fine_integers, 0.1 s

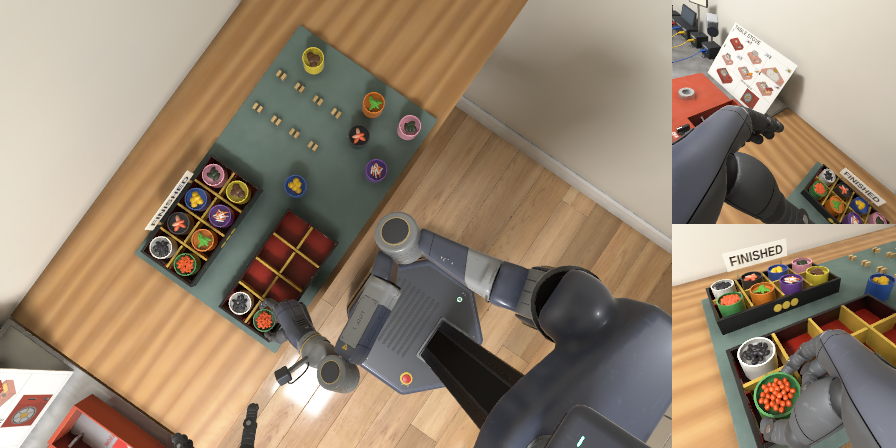R 475 156 58, 45 47 -76, 72 -69 -1, 32, tips 15 14 124, 15 76 125, 7 45 63, -10 43 56, -22 42 51. L 436 246 412, 66 -45 -60, -53 -84 4, 96, tips 15 12 123, 21 -106 124, 4 -106 125, -13 -107 122, -28 -104 102. Camera 450 -70 1060, 2 -5 -100, -82 -57 1
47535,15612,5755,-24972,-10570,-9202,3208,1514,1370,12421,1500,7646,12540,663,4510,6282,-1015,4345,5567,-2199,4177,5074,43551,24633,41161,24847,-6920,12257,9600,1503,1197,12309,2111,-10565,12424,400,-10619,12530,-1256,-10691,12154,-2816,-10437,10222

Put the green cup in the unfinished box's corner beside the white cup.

47573,15546,6418,-24966,-10567,-9187,3498,1516,1121,12419,1504,7900,12536,666,4514,6277,-1027,4373,5546,-2160,4176,5075,43566,24633,41166,24857,-6898,12257,9600,1501,1195,12310,2110,-10563,12425,400,-10616,12531,-1257,-10692,12153,-2816,-10435,10223
